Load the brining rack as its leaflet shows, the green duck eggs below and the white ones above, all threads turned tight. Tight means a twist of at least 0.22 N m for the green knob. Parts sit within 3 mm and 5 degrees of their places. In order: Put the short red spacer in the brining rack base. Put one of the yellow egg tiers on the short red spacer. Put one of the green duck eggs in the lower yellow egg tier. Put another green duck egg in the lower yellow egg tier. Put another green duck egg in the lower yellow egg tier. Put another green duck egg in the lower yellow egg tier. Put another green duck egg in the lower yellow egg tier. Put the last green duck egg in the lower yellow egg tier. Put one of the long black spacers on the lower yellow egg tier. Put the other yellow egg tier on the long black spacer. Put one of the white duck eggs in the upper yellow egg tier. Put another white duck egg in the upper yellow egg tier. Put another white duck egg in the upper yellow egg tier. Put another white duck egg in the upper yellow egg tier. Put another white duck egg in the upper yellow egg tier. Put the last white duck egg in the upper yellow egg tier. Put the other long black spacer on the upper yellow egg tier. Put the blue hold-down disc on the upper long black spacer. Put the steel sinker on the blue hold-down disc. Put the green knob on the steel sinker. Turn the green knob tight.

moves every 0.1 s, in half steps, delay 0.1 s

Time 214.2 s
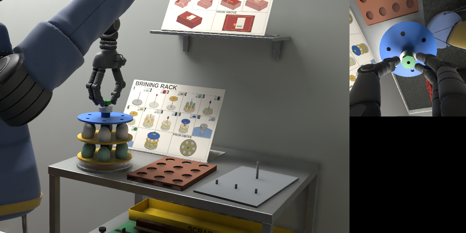C512 R444580707499600500431499428038t500469677i515530678m485530678e491454613

R496496502500396500500e462468498
R496498502500396500500
R496498502500396500500
R496498502502396500500e456470497
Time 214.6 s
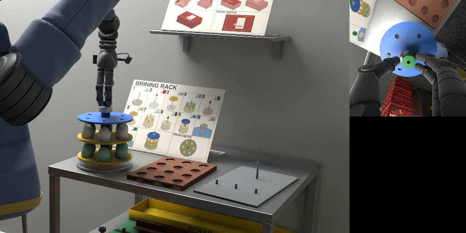C512 R443580708499600498508498400038t500469677i515530678m485530678e482447613

R496498502502396500500
R496498500500396498500
R496498500500396498500
R494496501500394500500e452474496
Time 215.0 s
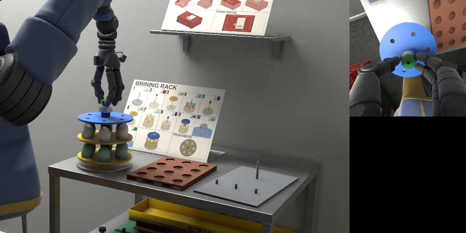C512 R443580708501600498575498434038t500469677i515529678m485530678e472440612

R496496500500392500500
R496496500500392500500
R496498500502392500500t500506500i500495500m500494500e450476496
R496498498502392500500
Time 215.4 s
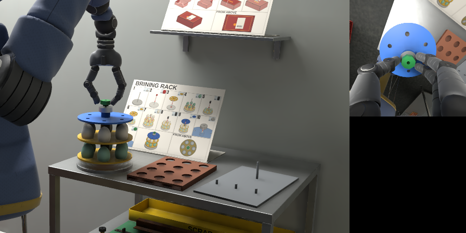C512 R442579708501600499600499507038t500469677i515529678m485530678e461434611

R496498498500412500500t500506500i500494500
R498498498500452500500t500500499i500494500m500499500
Ri500494500
Ri500494499
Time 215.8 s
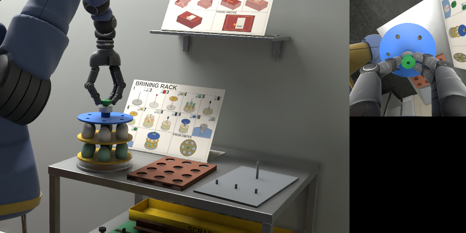C512 R442579707501600500584499555030t500472677i515523678m485526679e453430610

Rt500505499i500499499m500497499
R496498500500520500500t500509498i500498498m500495498
R496498500500562500500i500499499
R498498502500594500500i500497499m500495498
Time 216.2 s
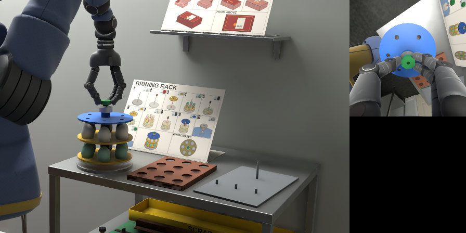C512 R442580707501600500589499545028t500473677i515522678m485525678e454431610

R500498502500606500500i500495499m500493498e549524508
R500498502500608500500t500508498m500492498
R500498500500610500500i500495498
R500498500500608500500e551532508
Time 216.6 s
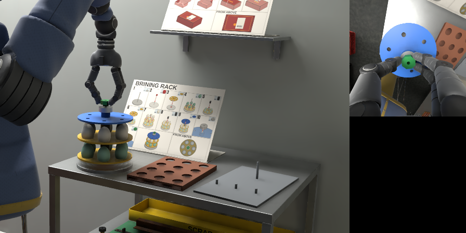C512 R443580708501600499595499470027t500474677i515522678m485526678e464435611

R500498500500608500500
R498498500500608502500e549532508
R498498500500606502500
R498498498498604500500
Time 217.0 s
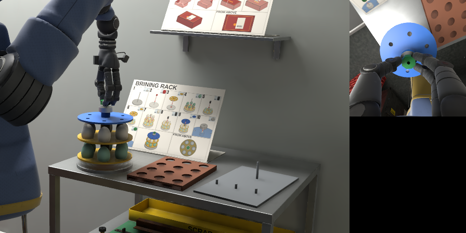C512 R443580708499600499546499411027t500474677i515522678m485525678e475442611

R496498498498604500500e543536507
R496500500500604500500
R496498500500604500500e542534505
R496498498500602500500
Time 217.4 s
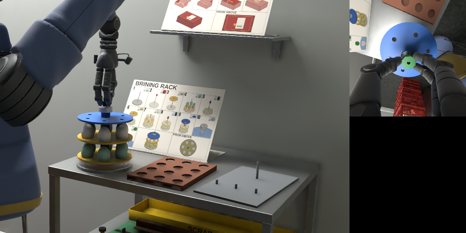C512 R444580707499600499472499404027t500475677i515522678m485525678e485449612

R494500499500602500500e536534506
R494500499500602500500
R494498499498602502500e531534508
R494500501498602502500
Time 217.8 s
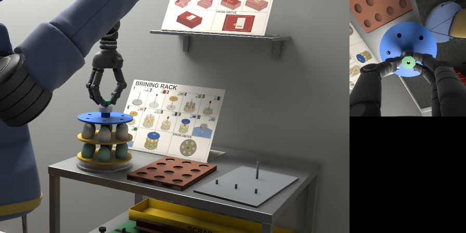C512 R444580707499600501414499449027t500474677i515522677m485525678e493455613

R494500501500600500500
R494498501500598500500e523528509
R494500501500598500500
R494500503500598500500
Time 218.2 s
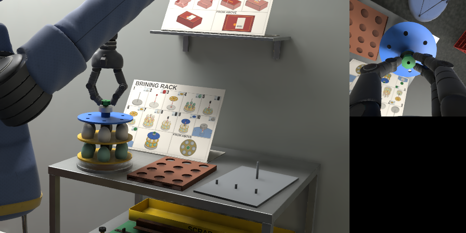C512 R443580706499600501401499510027t500474677i515522677m485525678e499462614

R496500504500598500500e519530510
R496498504500598500500
R496500504500598500500e515526512
R496500504500600500500t500506498i500496499m500495498
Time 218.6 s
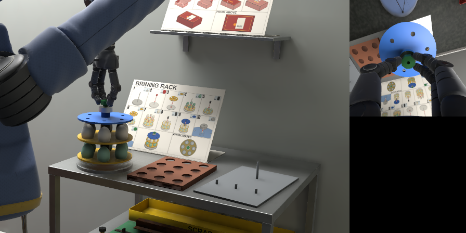C512 R443580706500600501432499573027t500474677i515522677m485525678e502468616

R496500504500600500500t500502500i500499500m500498500e513526512
R496500504500598500500t500499500i500501500m500501500
R498500502500570500500t500498500i500503500m500503500
R498500502500530500500t500497500i500504500m500504500
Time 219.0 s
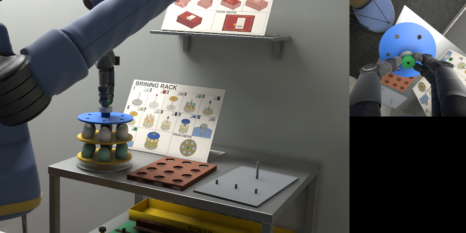C512 R442580707501600501504499600029t500473677i515522677m485525678e505473619

Rt500496500i500505500m500504500
hold
Ri500503500
R498498500500472500500e499492494
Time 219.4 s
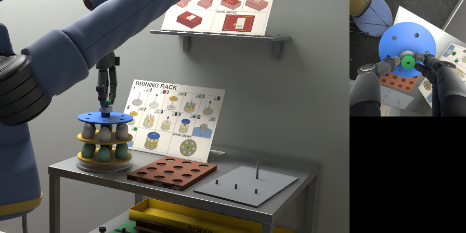C512 R443580707501600501510499599037t500469677i515527678m485529678e505474620

R498498500500432500500t500501500i500502501
R498498500500408500500
R498498500500402498500e491476487
R500498500500402498500
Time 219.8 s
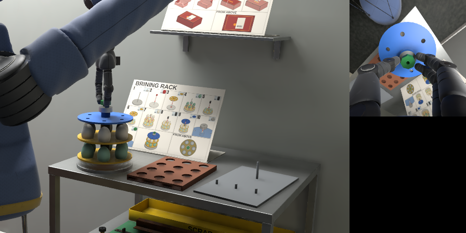C512 R443580707500600501462499592038t500469677i515529678m485530678e504471618

R498496500500400500500e488474486
R500498500500400500500
R500498500500402500500e487476488
R500500500500402500500
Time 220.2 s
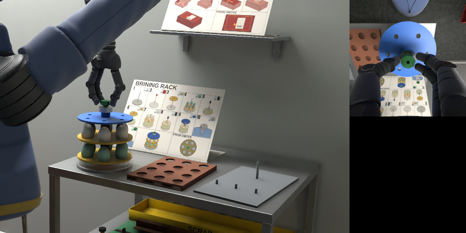C512 R443580707499600501410499544038t500469677i515529678m485530678e501465616

R498498502500400500500e481474492
R498498502500400500500
R498496504502402498500
R498498502502402498500e472470495
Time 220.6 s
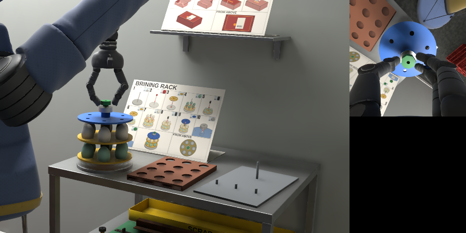C512 R443580707498600500404498473038t500469677i515529678m485530678e497460614

R498498502500400500500
R498498502500398500500
R498498504500396498500e464470498
R496498502500396498500
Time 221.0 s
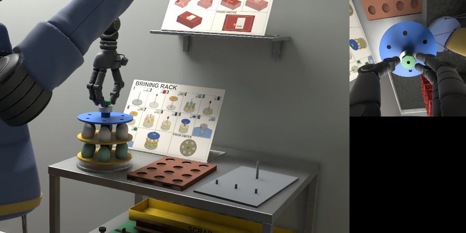C512 R444580707498600499447499415038t500469677i515529678m485530678e491453613

R496496502500396498500e458468499
R496498502500396500500
R496498504500396500500e458470499
R496498502500396500500
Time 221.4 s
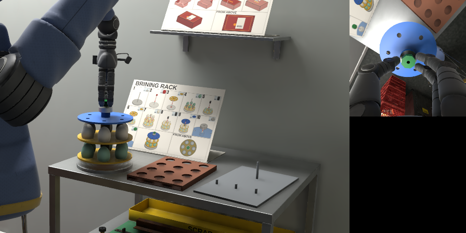C512 R443580707499600498520498402038t500469677i515529678m485530678e482446612

R494498499500396500500
R494498499502398500500e454472497
R496498502502396500500
R496496500500394500500
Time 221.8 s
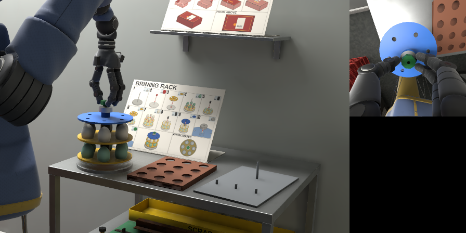C512 R443580708500600498582499443038t500469677i515529678m485530678e471440612

R496498500500392498500
R496498500500392498500e448474496
R496498498500392500500t500505500i500495500m500495500
R496496498500392500500t500506500i500494500
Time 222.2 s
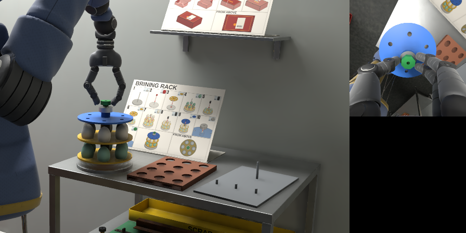C512 R442580708502600499598498518038t500469677i515529678m485530678e460434611

R498496498500398500500t500506500i500494500m500495500e452480496
R498498498500436500500t500501500i500494500m500495500
R498498500500476500500t500501499i500494500m500500499
Rt500503499i500498499m500498499
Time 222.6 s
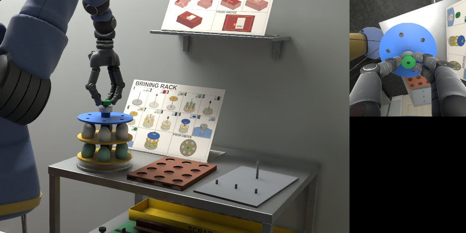C512 R442580707502600500572499569029t500473678i515523679m485526679e451430610

Rt500507498i500498499m500497499
R496498500500508500500t500510497i500497498m500495499
R496498500500544500500
R498498502500584500500t500508498
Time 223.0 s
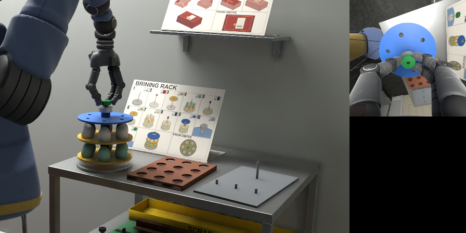C512 R442580707501600500576499565027t500474677i515522678m485525678e451430610

R500498504500606500500i500495499m500494499e554524506
R500498502500608500500i500495498m500493498
R500498502500608500500t500509497
R500500502500608500500t500510497i500495498m500493498e553528508
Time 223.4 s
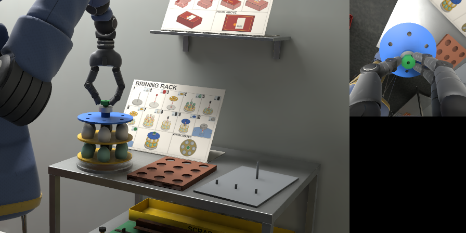C512 R443580708501600499600499496027t500474677i515522678m485525678e461434611

R500500500500608500500
R500498500500606500500
R500500500500604500500e550532506
R498500500500604500500
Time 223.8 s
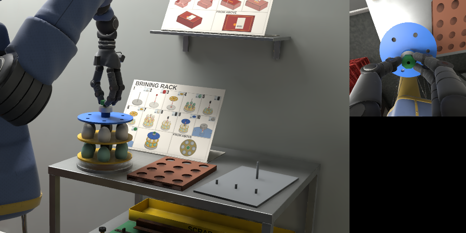C512 R443580708500600498568499427026t500475677i515522678m485525678e473440612

R498498498500604500500
R498500498500604500500e546534505
R498500498500602500500
R496498498500604500500e540534505
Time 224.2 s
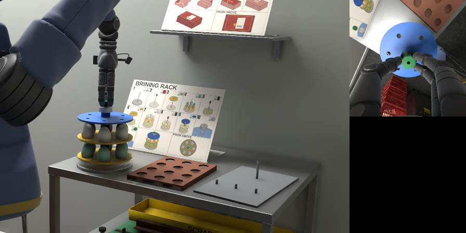C512 R444580708499600499499499400026t500475677i515522678m485525678e482447612

R496500498500604500500
R496500498500604500500e537534508
R496500500500602502500
R496500500500600502500e531534508
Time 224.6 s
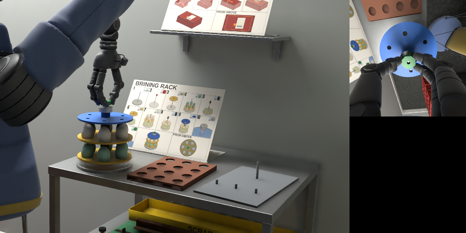C512 R444580707499600500431499428026t500475677i515522678m485525678e491454613

R496500500498598500500
R494500499498598500500
R494500499500600500500e525532509
R494500501500600500500
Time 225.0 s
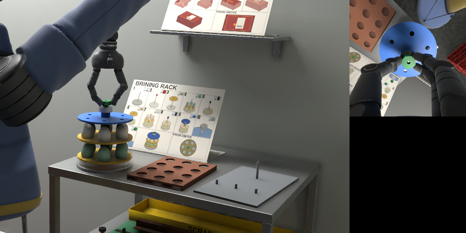C512 R444580707499600501402499483026t500475677i515522678m485525678e497460614

R494500501500598500500e519528510
R494500501500598500500
R494500503500600500500
R494500503500600500500e516528514
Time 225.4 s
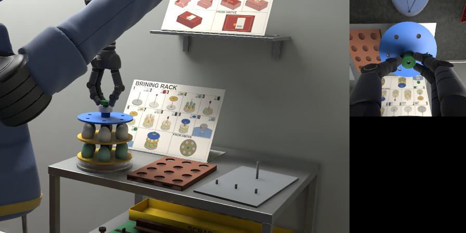C512 R443580706500600502420499560026t500475677i515522678m485525678e502466615

R496500504500600500500
R496500504500598500500t500505498i500497499m500496499e511524511
R496500504500598500500t500499500i500499500m500499500
R496500504500584500500t500499500i500502500m500502500
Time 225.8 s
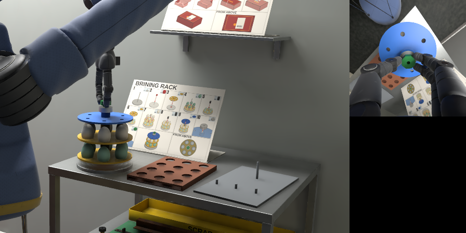C512 R443580706501600501480499598027t500474677i515522678m485525678e504471618

R498500504500548500500t500498500i500503500m500503500
R498500502t500497500i500505500m500505500
Rt500496500i500506500
Rt500496499i500505500m500502500
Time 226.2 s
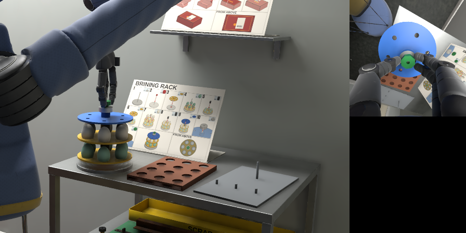C512 R443580707501600501510499599033t500471677i515525678m485528678e506475620

Rt500498499
hold
Rt500501500
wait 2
R498498500500460500500e497488494
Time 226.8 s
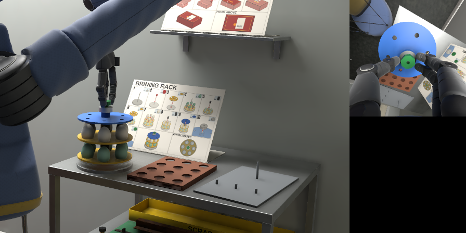C512 R443580707501600501510499600038t500469676i515530678m485530678e506475620

R498498500500420500500
R498498498500402500500e491476487
R498500498500402500500
R500496500500402500500
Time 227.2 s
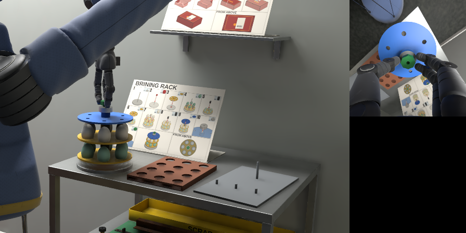C512 R443580707500600501456499590038t500469676i515530678m485530678e504471618

R500498500500400500500e487478490
R500498502500400498500
R498498500500402498500
R498498502500402500500e483474492
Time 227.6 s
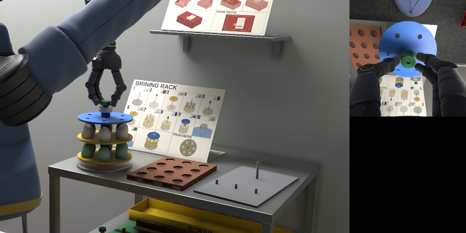C512 R443580707499600501407499538038t500469676i515530678m485530678e501465616

R500498502500400500500
R500498502500400500500
R498498502500402500500e477474493
R498498502500402500500
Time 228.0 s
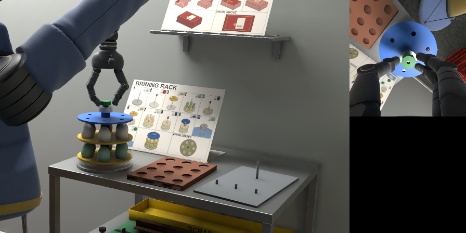C512 R444580707498600500406498467038t500469676i515530678m485530678e497460614

R496498502502400498500
R496498504502398498500e468470498
R498498504500396500500
R496496504500396500500e462468498
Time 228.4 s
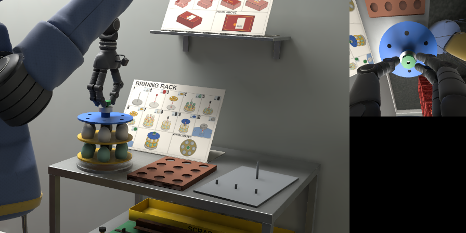C512 R443580707499600500444499417038t500469676i515530678m485530678e490453613

R496498502500396500500
R496498500500396498500
R496498502500396498500e458470497
R496498502502396500500
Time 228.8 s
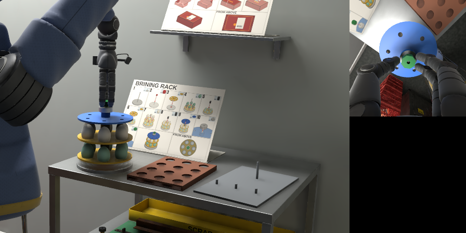C512 R443580708500600498526498404038t500469676i515530678m485530678e481446613

R496498502500396500500e454470497
R496498500500396500500
R494496499500396498500
R494498499500394500500e452474496
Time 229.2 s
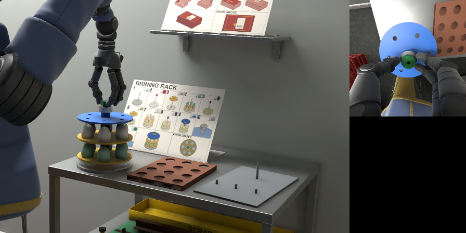C512 R443580708500600498586499449038t500469676i515530678m485530678e471440612

R496498500500392500500
R498496500500392500500
R496498498500392500500t500505500i500496500m500495500
R496498498500392500500e450478496
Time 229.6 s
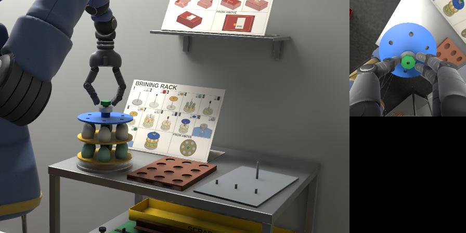C512 R442580708501600499597499525038t500469676i515530678m485530678e460434611

R496498498502408500500i500496500m500495500
R498498498502448500500t500499500i500496500m500495500
R498498500t500499500i500496500m500499500
R498498502500498500500i500496501
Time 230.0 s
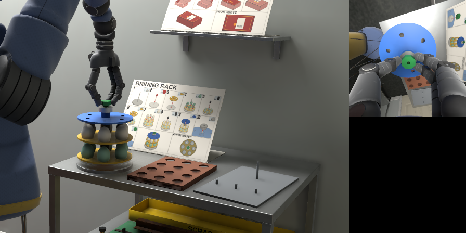C512 R442580707501600500571499570031t500472677i515525678m485526679e452430610

Ri500496500
R496498500i500495500
R498498500500518500500i500494500
R498498502500558500500t500502499i500498499m500497499
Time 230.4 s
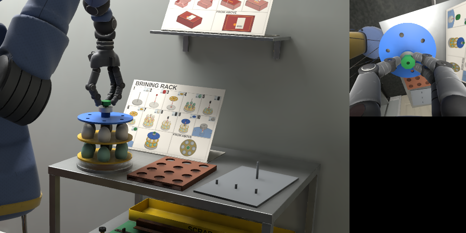C512 R442580707501600500572499569030t500471677i515521678m485526679e452430610

R498500502500592500500t500505499i500497499m500495499e543520509
R500500500500606500500t500507498i500497498m500493498
R498498498500610500500t500507498i500496498
R498498498500610502500t500507498i500495498m500492498e553530508
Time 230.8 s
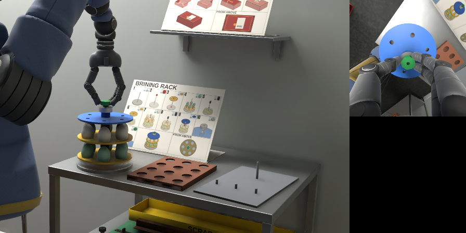C512 R443580708501600500599499511028t500473676i515520678m485525678e460433611

R498498498500608502500
R498498498500606500500
R498498498500604500500
R496498498500604500500e547532508
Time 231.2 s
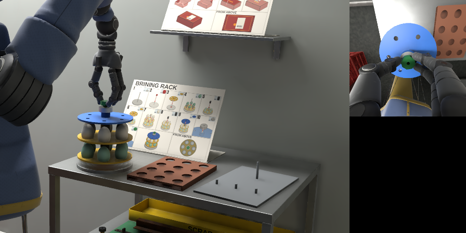C512 R443580708500600499578499437027t500473676i515520678m485525678e471439611

R496500498500604502500
R496500498500604502500e545534507
R494498499498604502500
R494500499498604500500
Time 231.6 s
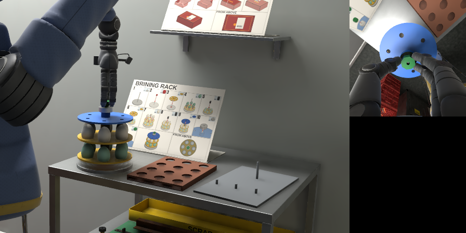C512 R444580707499600499513499401027t500473676i515520678m485525678e481446612

R494500499500604500500e541536507
R494498499500602500500
R494500501500604500500
R494500501500602500500e535536508
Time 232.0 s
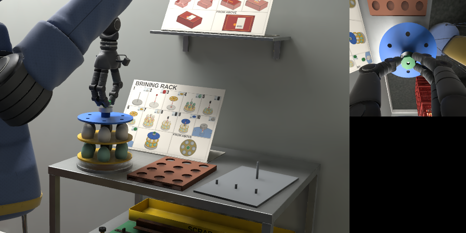C512 R444580707498600499442499419027t500473676i515520678m485525678e490453613

R494500501500600500500
R494500503500600500500e527532507
R494500503500600500500
R494500503500598500500
